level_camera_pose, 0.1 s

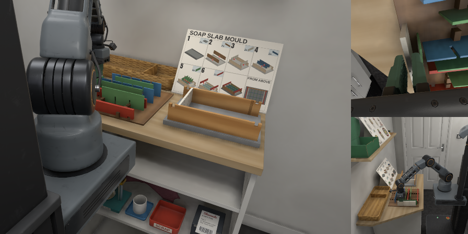R -291 333 980, 0 100 0, 95 0 -30, 12. Base. Camera 415, 5 46 89, 99 -11 0
R427583495500600500595500470012 B500500500

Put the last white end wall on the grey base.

R427584495
